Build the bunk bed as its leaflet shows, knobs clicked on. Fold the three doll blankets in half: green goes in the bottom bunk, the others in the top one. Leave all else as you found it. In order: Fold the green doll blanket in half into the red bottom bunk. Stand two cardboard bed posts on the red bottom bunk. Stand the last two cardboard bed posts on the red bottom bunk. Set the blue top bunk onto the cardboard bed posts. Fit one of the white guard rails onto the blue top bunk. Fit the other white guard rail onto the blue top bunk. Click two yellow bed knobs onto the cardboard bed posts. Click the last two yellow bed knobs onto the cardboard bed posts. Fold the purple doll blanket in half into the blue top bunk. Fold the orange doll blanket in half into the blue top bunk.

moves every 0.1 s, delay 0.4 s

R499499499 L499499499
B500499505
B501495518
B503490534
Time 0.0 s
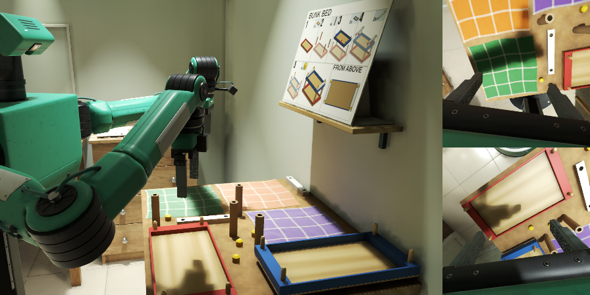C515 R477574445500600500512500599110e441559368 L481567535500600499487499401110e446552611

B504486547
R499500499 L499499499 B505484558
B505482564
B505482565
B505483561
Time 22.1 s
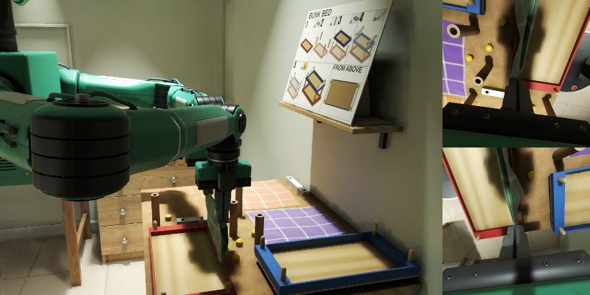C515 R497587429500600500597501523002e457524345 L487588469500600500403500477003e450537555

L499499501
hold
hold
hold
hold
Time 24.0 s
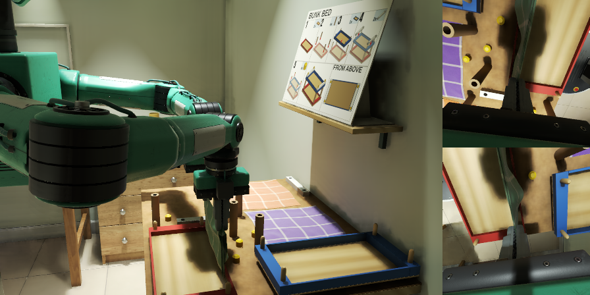C515 R496593429502600501597498523002e456526344 L486593469502600501403502477003e450539556

R491510498500500496500 L491511499501500497500
R490510499500500496500 L490510500501500496500
R490510499501500496500 L490510500501500496500
R490510498501500496500 L490510499501500496500
R491510498501500496500 L490510499501500496500
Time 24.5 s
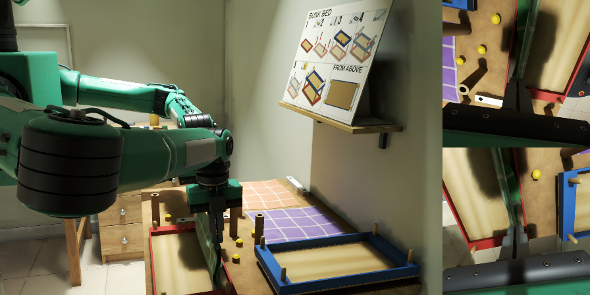C515 R493601428507600502597492523002e453529342 L483601469507600502403507477003e449543556

R491510498501500496500 L490510499501500496500
R490509498500500497500 L490510499501500497500
R490509499500500496500 L490509499501500497500
R490509499501501496500 L490509499501500496500
R489509498501501496500 L489509499500500496500
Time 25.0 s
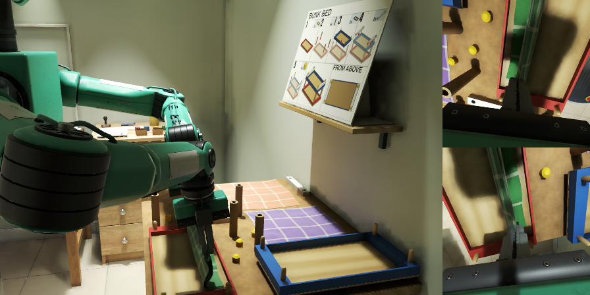C515 R488607427515599504596485523003e450531338 L478607468514599504404515477003e448545556

R489508498501500496500 L489509499500500496500
R489508498500500496500 L489508499501500496500
R489508498500500496500 L489508498501500496500
R489508498501500496500 L489509499501500496500
R489508498501500496500 L488508499501500496500e501501494
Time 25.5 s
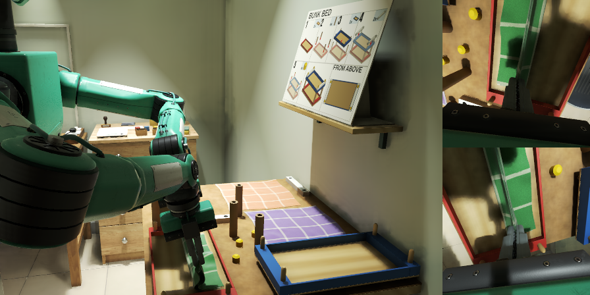C515 R483613425521598506595478522003e447534336 L473613466521598505405522477003e448549555

R489508498501500496500 L488507499501500496500e501501494
R488507498500500496500 L488507498501500497500
R488505498500500497500 L488507498501500497500
R488505498500500498500e496501496 L488505499
R488503498500500498500e497500498 L488503499500500498500
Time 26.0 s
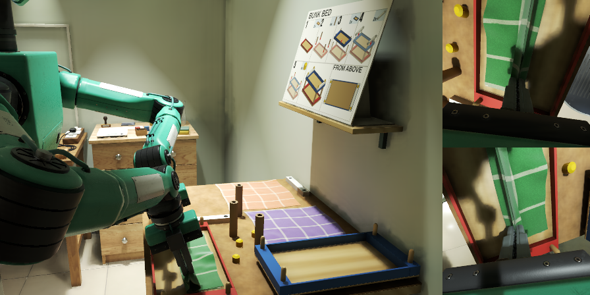C515 R477618424528596507593471522003e443537333 L467618465529596507407529478003e448550553

R491502499500500498500e498500498 L490503499
R494501499 L494502499
R497500500 L496500500
R498499500
hold
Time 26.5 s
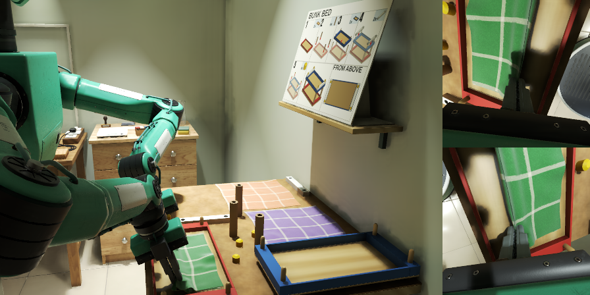C515 R471621423533594508592466522003e441538332 L461621464533594507408534478003e448553551

hold
R499499500500500500514 L499499501501500499515
R499499500500500499508 L500499501501500499508
hold
R498499500500500500503 L499499500500500500508
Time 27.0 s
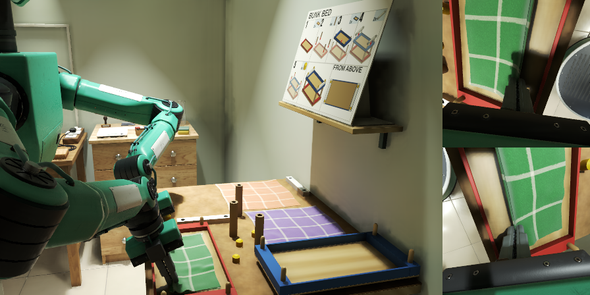C515 R470621422533594508591466522003e441538332 L460621463533594507408534478003e448553551

hold
R498497501500500500503 L497499500500500500506
R495493500 L494495499
R492489499 L491490499
R491486499 L492486499
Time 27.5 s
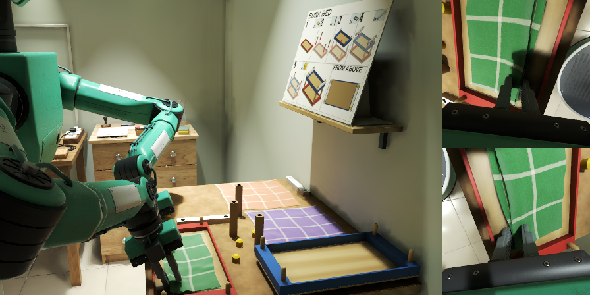C515 R470621422533594508591466522018e440538331 L460621463533594508409534478018e448553550

R493485499500500500504 L493485499500500500504
R494486500500500501500 L493486499499500501500
R494487500499500502500 L494487499499500502500
R495488500499500502500 L495489500500500502500
R496491500 L497491500500500502500
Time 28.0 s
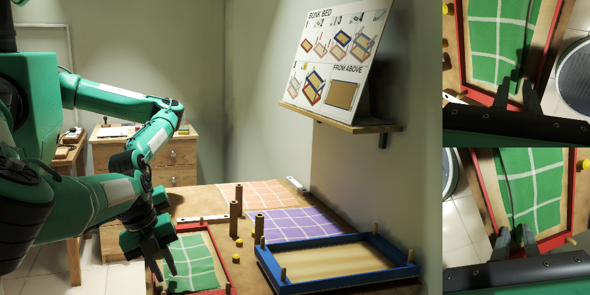C515 R467616421534594508591465521025e437536329 L457616463533594508409535478026e449551549

R497495500500500501500 L498495500
L499498501
hold
hold
R502493503499500503503 L498493503499500503503
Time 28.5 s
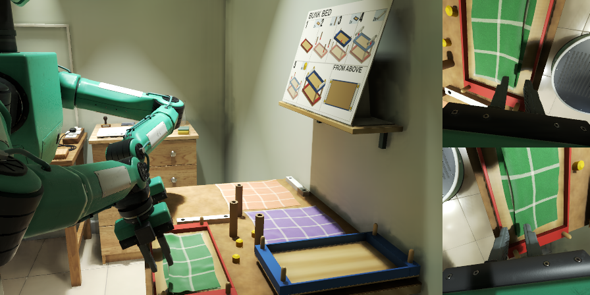C515 R465611421531595508592468522025e436534328 L455611462530595508408531478026e449550550

R505485506498500507507 L496486505498500507506
R508476509497500511500 L495479508497500511500
R510470512496500514505 L494474510497500514506
R512468516496500515500e529485521 L494473512497499515500
R514471519497500514504e530486524 L494475513497499513503
R516480521498500509500e528491525 L494483514497500509500
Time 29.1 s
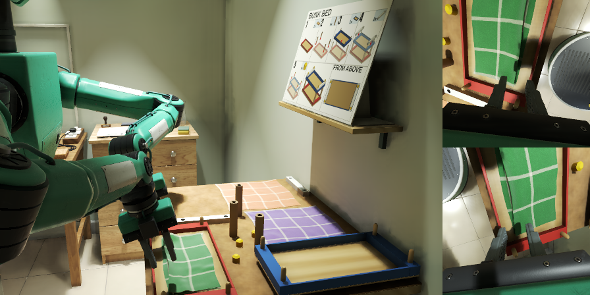C515 R467606422523597506594476522032e440532331 L454607463523597506405524478032e448548554

R518490523499500504500 L495492515499500505503
R519496525 L496497515
R519499526500500501504 L496498516500500500500
R519500528500500500500 L496500517
R520500530 L496500517500500500504
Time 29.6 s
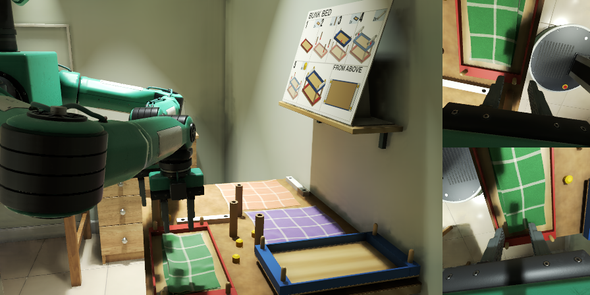C515 R475593432501600500597499523041e455526344 L452595470501600500403501477044e446546564

R520501532 L496500517
R520501533500500500505 L496500516
R520501535e520499534 L496500517
R521502537 L496500518500500500505e493495517
R521502539 L496500518e492496518
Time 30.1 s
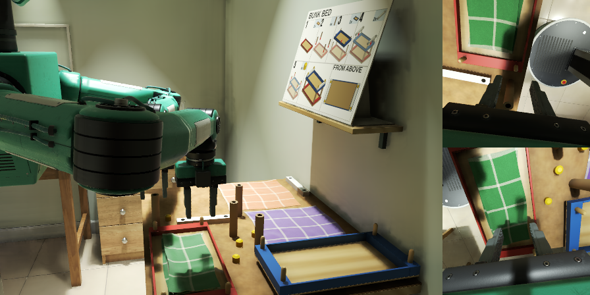C515 R486592448500600499597501523045e468527360 L450595479500600500403500476048e443546573

R520503539501500499504 L496500517
R519504538 L496501516
R517504535 L496501515
R513503527 L496500512
R509502519 L497500508500500500503
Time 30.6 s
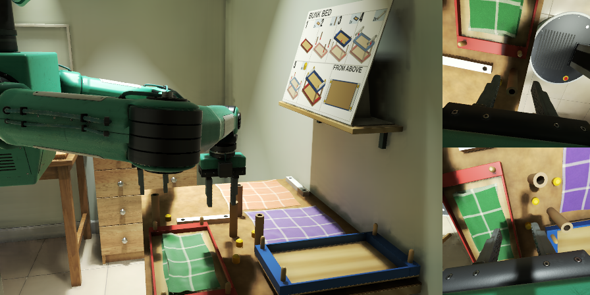C515 R498594468499600499597501523054e477527381 L448595489500600500403500477053e439545582

R504501510
hold
L499499500
hold
hold
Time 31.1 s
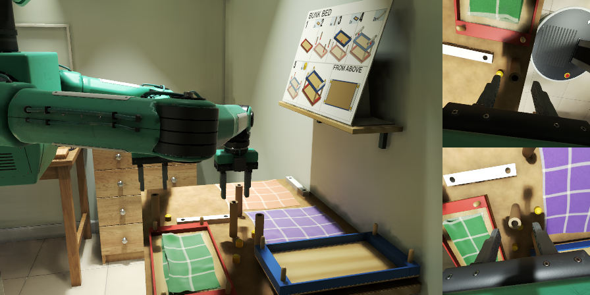C515 R506596484500600500597500523054e481529395 L447596495500600499403500477056e435545587

hold
R498502499 L500503499500500500497
R497506499499500500497 L500507498500500500495
R496510498 L500511498
R496513498500500499495 L501514499500500500496
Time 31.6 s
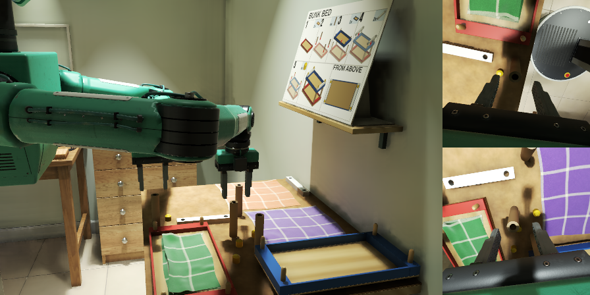C515 R506596484500600500597500523054e481529394 L447596495500600500403500477056e435545587

R497516499 L500517499
R498517500500500500496 L499518499500500500495
R499517500 L499517500
R499515500 L499515500
R498512500 L499512500
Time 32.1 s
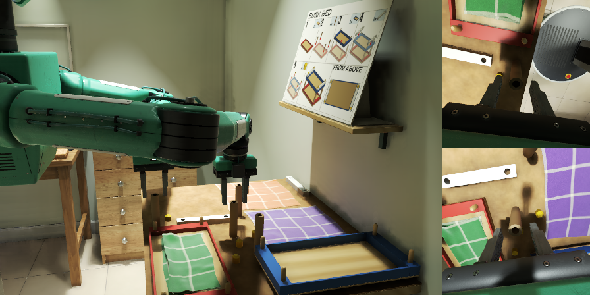C515 R505603483501600500597500523046e481532394 L448603494500600500403500476047e435549586

R499508500 L499508500
L499504500
R499500500500500500497
hold
hold
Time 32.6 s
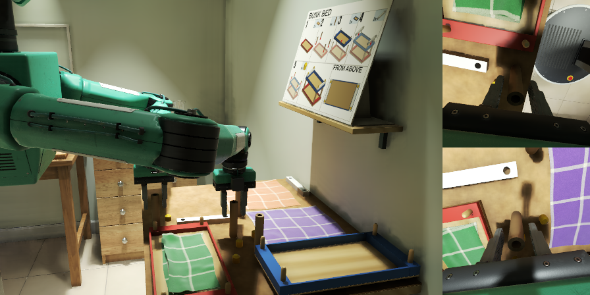C515 R504611483500600499597500523042e480537395 L448611494500600500403500476042e434553586

hold
hold
R499499499500500500461 L499499500500500500460
L499499500500500500460
L499499500500500500473
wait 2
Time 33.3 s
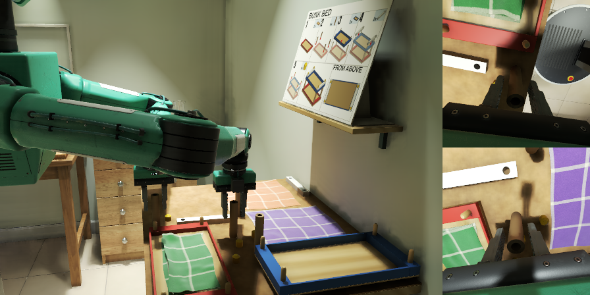C515 R504611483500600499597500523029e480537395 L448611494500600500403500476038e434554586

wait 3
R499492500 L499492500
R499484500 L499484500
R499476500 L499477500
R499472500 L499472500
R498472495 L500473498
R497474488 L500475494
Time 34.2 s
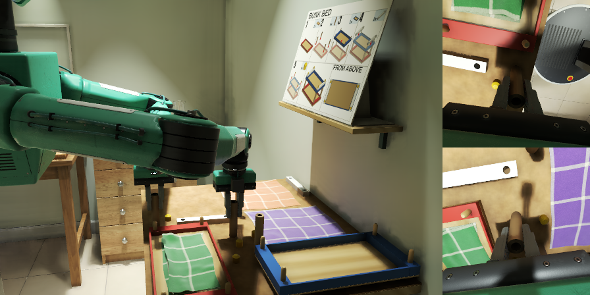C515 R505609483500600499597500523021e480535395 L448609494500600500403500477022e434552586

R496476476 L500478490e508487493
R495478466 L501480487e509488490
R493484460 L501485485e509493487
R494489459500500500500 L501489486e508495488
R495493462 L501493489
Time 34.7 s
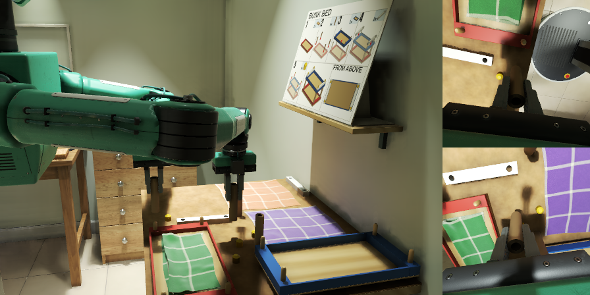C515 R504595479500600499597500523021e479528388 L448595493500600499403500477022e437545584

R495496465 L501496492
R496498466e485497472 L500497493499500499500
R496498465e484497472 L500497493
R496498465e483500472 L499498494
R497498465e482499474 L499498494
